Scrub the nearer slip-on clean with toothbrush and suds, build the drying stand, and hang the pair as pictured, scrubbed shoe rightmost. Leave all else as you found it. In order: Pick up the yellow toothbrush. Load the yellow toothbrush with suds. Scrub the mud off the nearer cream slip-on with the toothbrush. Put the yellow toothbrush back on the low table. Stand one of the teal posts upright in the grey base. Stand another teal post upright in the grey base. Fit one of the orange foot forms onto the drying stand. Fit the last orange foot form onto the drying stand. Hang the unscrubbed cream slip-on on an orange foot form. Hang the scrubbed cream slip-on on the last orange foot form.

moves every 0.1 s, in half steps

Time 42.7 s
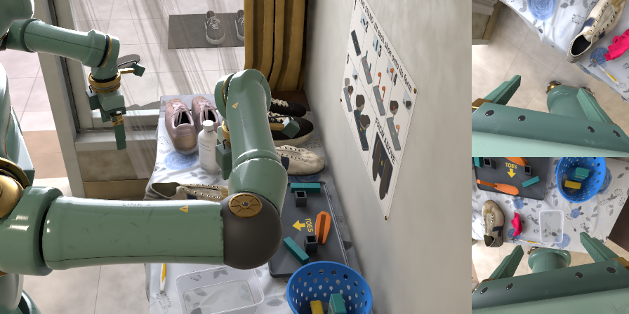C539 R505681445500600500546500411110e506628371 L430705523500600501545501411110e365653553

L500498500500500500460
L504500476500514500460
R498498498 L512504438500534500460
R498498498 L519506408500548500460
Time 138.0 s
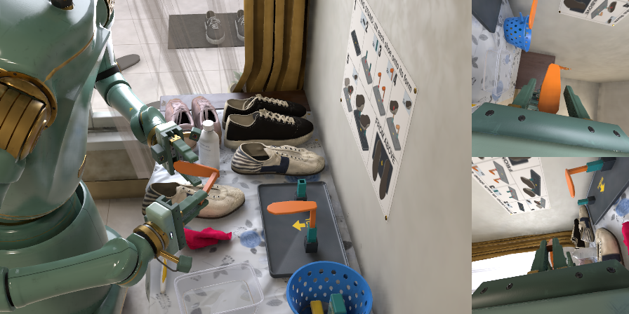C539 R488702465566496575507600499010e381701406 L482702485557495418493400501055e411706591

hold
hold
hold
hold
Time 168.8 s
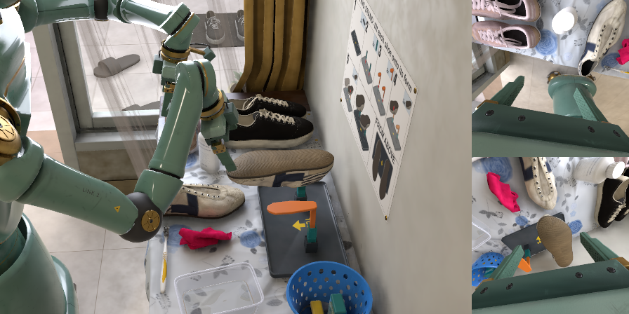C539 R498700505529593523503475597110e457691439 L459703549480598498508500400097e416657598

R432460454534516542500e535488414 L533568418500500486500
R430460454532514546500e547470390 L535570416502500486500
R428460452530514550500e533472396 L535568416502500484500
R428456452528514550500e513482412 L533568416500500482500
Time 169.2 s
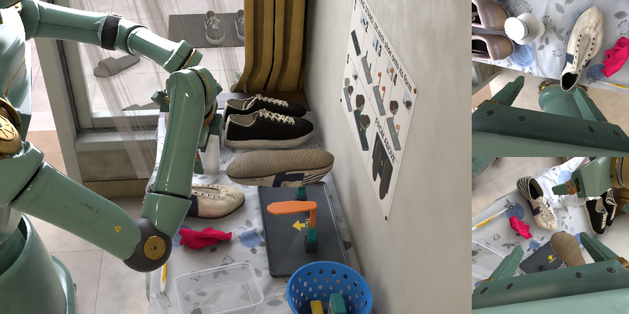C539 R484691495503590543524458587110e464687420 L467718531489599500508500400097e423670585

R428456452524514552500e501492422 L531566418500500484500
R428456454522512554500 L531564420500500484500
R428454454522510554500 L526552434500500486500
R428452452520510556500 L518536452500500490500e500534452
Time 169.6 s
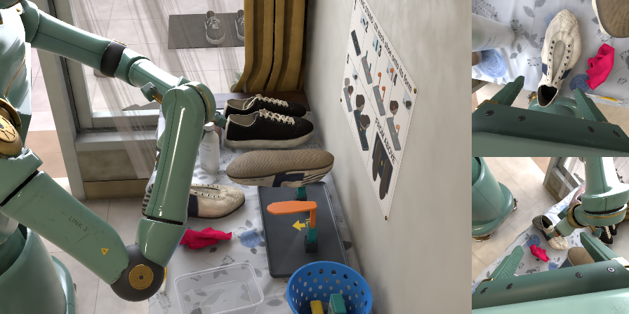C539 R470682485475577558548458577110e462686404 L473731516498600500508500400097e425682570

R430452452516508556500 L512520472
R432454454514506554500e470504442 L506508488500500496500
R444462462512504546500e470506456 L500502498
R460472472508502534500e476504468
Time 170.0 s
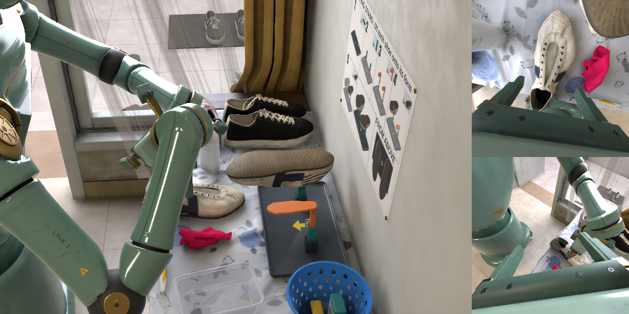C539 R457673476454559566564470571110e456687391 L474733514500600500508500400097e425685566

R476482484504500520500
R488490494
hold
hold
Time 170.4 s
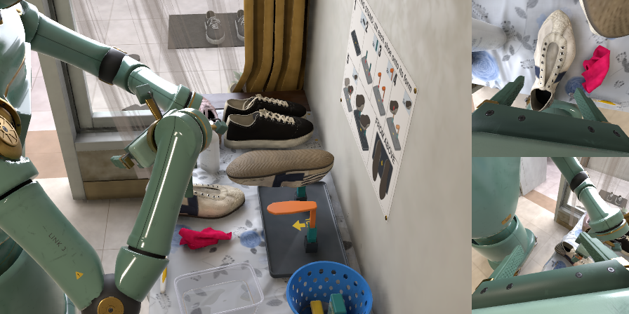C539 R455671474451556567566473570110e454687389 L474733514500600500508500400097e425685566

hold
L498536500
L496572500
L496582500
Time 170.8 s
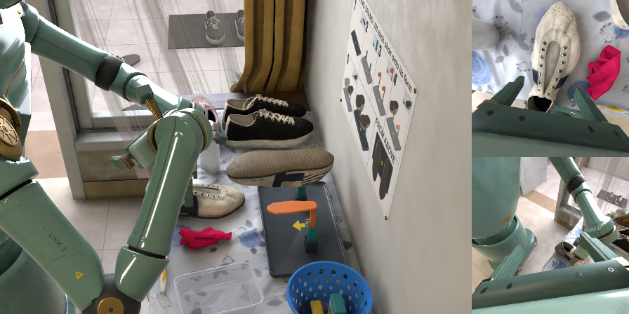C539 R455672474451556567566474571110e455687389 L474743514500600500508500400097e423688565

L498572500
L498552500
L498530500
hold
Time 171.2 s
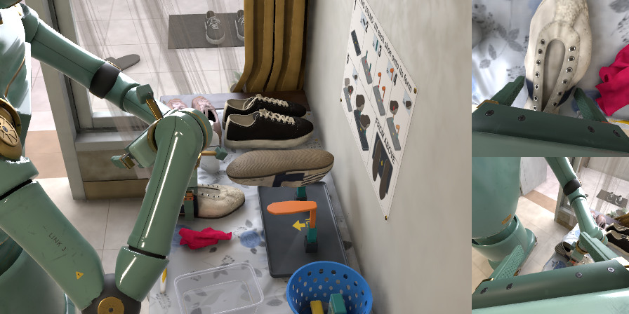C539 R455671474451556567566473571110e455687389 L474752514500600500508500400097e420692562

L500502500
hold
hold
L500498500500500500460
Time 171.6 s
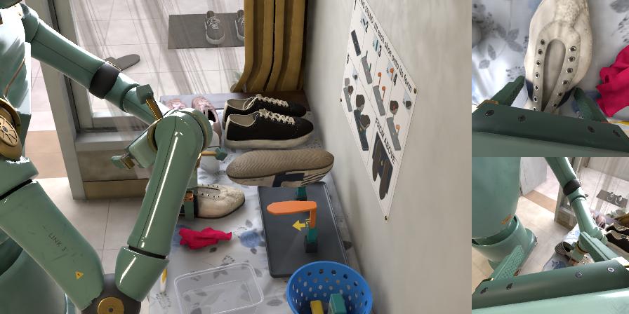C539 R455671474451556567566473571110e455687389 L474753514500600500508500400097e420692562

L500498500500500500460
L500498500500500500460
L498498500500500500490
L498498500500500500490
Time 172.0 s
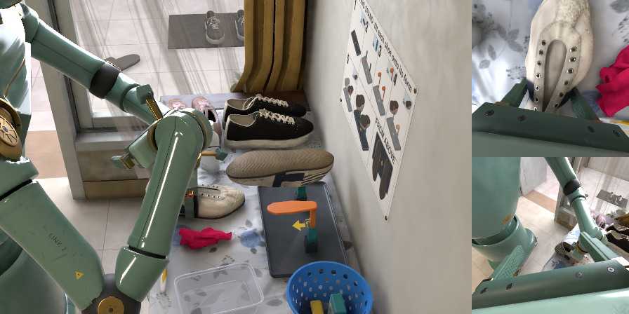C539 R455672474451556567566474571110e455687389 L474753514500600500508500400078e420692562

L498498500500500500490
hold
hold
L500498500
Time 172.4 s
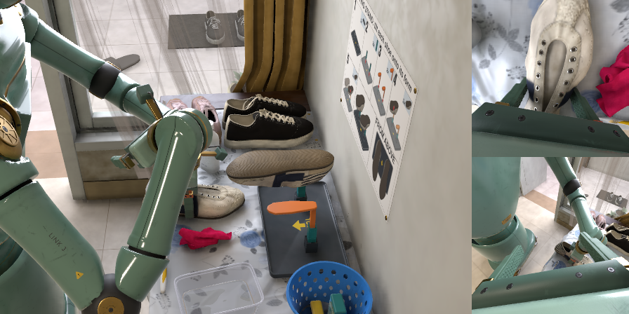C539 R455671474451556567566473571110e455687389 L474753514500600500508500400078e420692562

hold
hold
hold
hold
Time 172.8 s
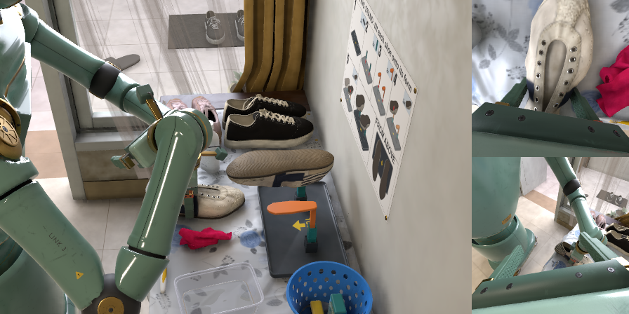C539 R455671474451556567566473571110e455687389 L474753514500600500508500400078e420692562

L500498500
hold
hold
L484476496
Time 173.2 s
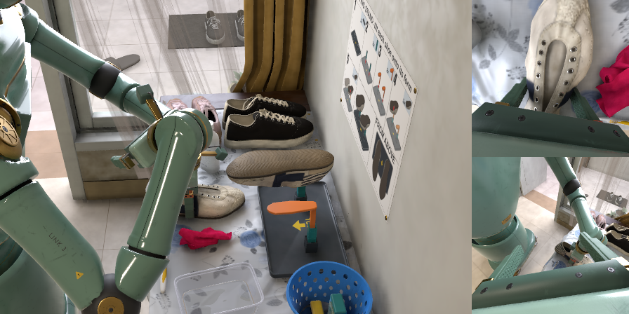C539 R455672474451556567566474571110e455687389 L473752514500600500508500400078e420692562

R498500500500500502500 L464456490
L446450484
L436450482
L440438484
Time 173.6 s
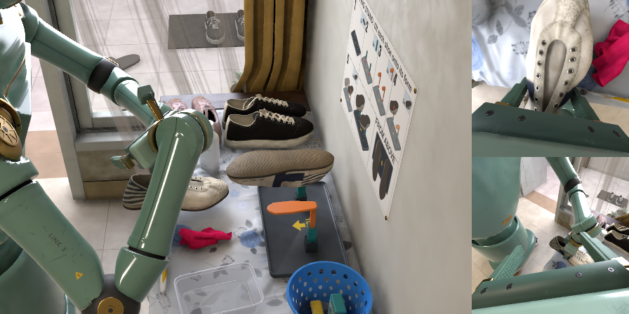C539 R455672474450555567566474571110e454687389 L464743511501600500508500400078e418692567

L452426488
L462416490
L470408492
L474408494
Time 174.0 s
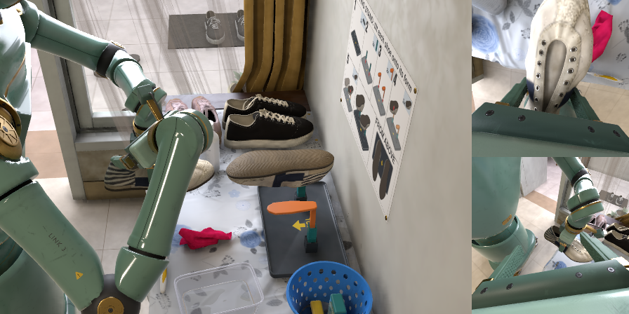C539 R455672474450555567566474571110e454687389 L455724509501600500508500400078e423684572

L476416494
L480434496e530452510
L486456498
L492478498
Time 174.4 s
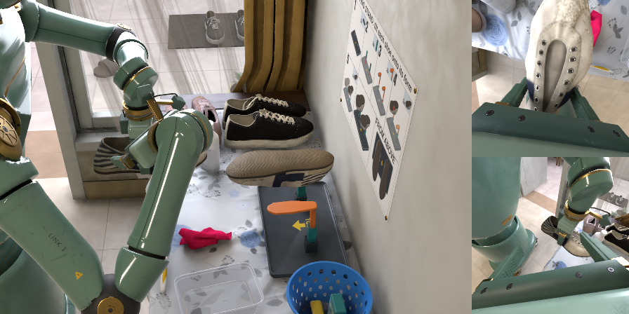C539 R455672474450555567566474571110e454687389 L451712508500600500508500400078e429673574

hold
hold
L500496500
L502494500498502498500
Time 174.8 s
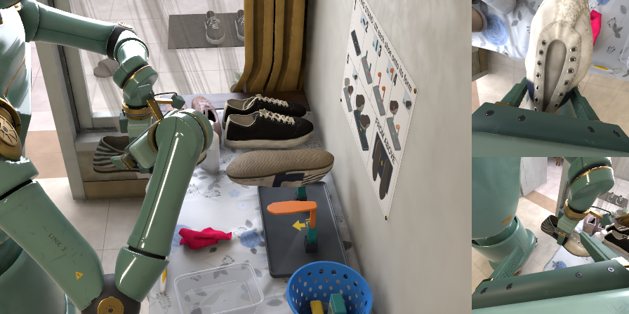C539 R455672474450555567566474571110e454687389 L451711508500600500508500400078e430672574

L520480498488512486500
L540466498478522472500
L550456498472528464500
L550454498472530460500
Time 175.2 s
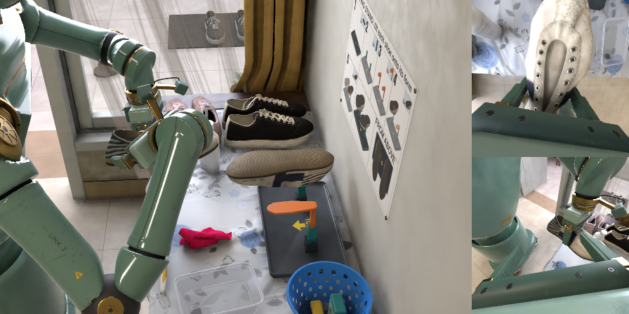C539 R455672474450555567566474571110e454687389 L460704507518597482489484402078e424678577

L546456498474530456500e438564498
L538460496474530454500
L530462494476528452500
L522466492478526450500
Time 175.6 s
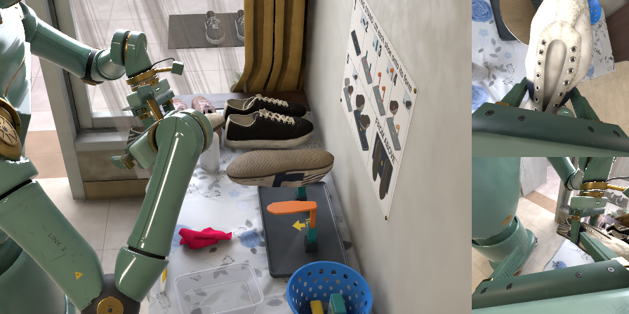C539 R455672474450555567566474571110e454687389 L467696506542581459461476411078e410691576

L514470488480524448500
L506472488480522446500
L496476486482520444500
L488480484484518444500e394540483
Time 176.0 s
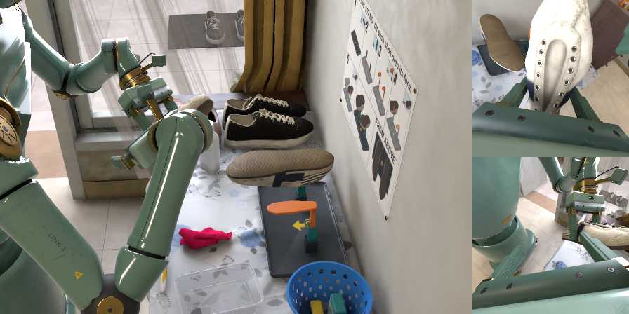C539 R455672474450555567566474571110e454687389 L468692504558558443440483422078e392701574

L478484484484516444500e388532481
L470486482486514442500e386520487
R496498504 L462492480486510442500
R494498512 L456496478486506442500
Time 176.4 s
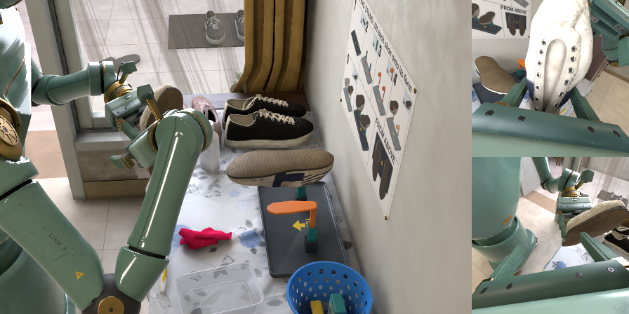C539 R455672475450555567566474571110e455687389 L461689499569520431429506430078e369705572

R490500532502500498500 L448502478488504444500
R486500550 L448504480490502448500
R484500550 L458502486490500460500
R488498540e508512540 L472502492494500474500
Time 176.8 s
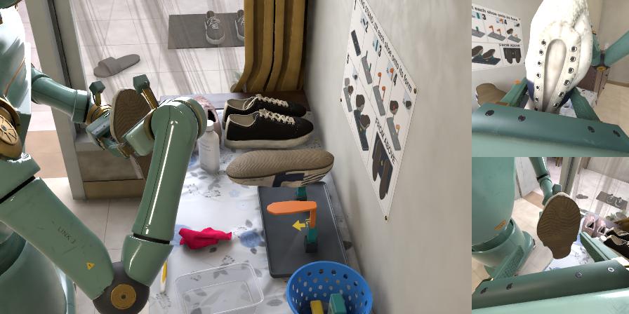C539 R452672484450555567566473571110e457689396 L452690495571491430433525430078e358700580

R494498522 L486500496
L494498498
hold
hold
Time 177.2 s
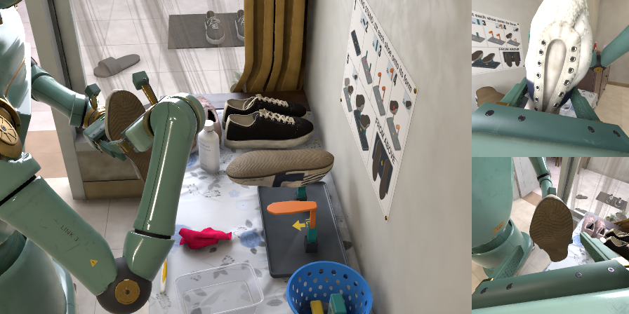C539 R452672486450555567566473571110e457690400 L451690495570489430434527430078e359698582

R492506510500500502500 L500498500498500498500
R484514522
R480520530500500504500 L500498500500500500500
R478520530
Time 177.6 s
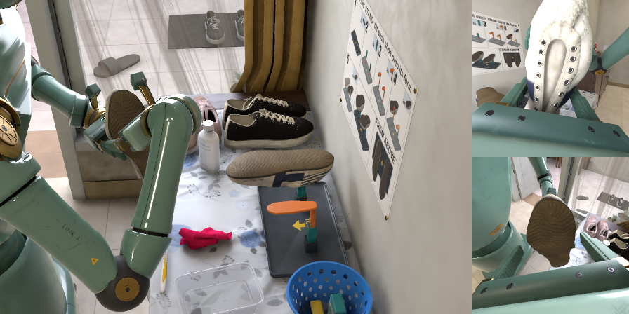C539 R449675491449554567566475571110e456693403 L451690495570489430434527430078e359698583

R480518528500500504500 L498498500
R482516526
R486514520502500502500e482518522
R490508514e486514516
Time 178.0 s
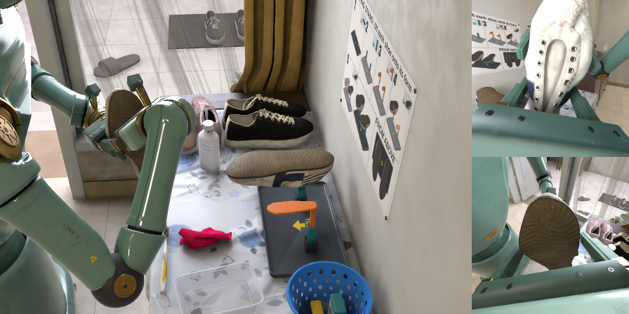C539 R446678496448553567566476571110e452697408 L451690495570489430434527430078e359698583

Re494506508
hold
R498500498
hold
